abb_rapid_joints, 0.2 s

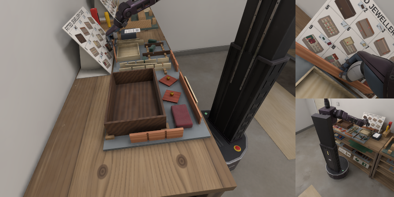R joints 41 52 -51 66 45 -41 33, 575 -405 949, 4 -1 -100, 97 -26 4, 2, tips 12 31 105, 20 44 106, 5 47 105, -8 34 53, -18 33 48. Torso joints 830. Base. Camera 665 517 1319, -21 -71 -68, -94 35 -7
MoveAbsJ [40.8,52.2,-50.7,66.1,44.8,-41.3,32.9], vmax, fine, tool0;
g_MoveTo 1.8;
Set_thumb [12.0,31.1,104.8];
Set_index [20.4,44.3,106.2];
Set_middle [5.4,46.6,105.2];
Set_ring [-8.4,33.7,52.9];
Set_little [-18.2,33.1,48.2];
Set_torso [830.5];
Set_base [0.0,0.0,0.0];

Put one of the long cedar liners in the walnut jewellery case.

MoveAbsJ [43.3,56.6,-49.1,74.1,46.8,-48.6,33.7], vmax, fine, tool0;
g_MoveTo 0.0;
Set_thumb [13.0,35.8,103.7];
Set_index [19.8,40.8,104.2];
Set_middle [5.2,45.0,104.5];
Set_ring [-8.5,33.7,52.3];
Set_little [-17.3,33.1,47.0];
Set_base [-0.2,-0.2,0.0];
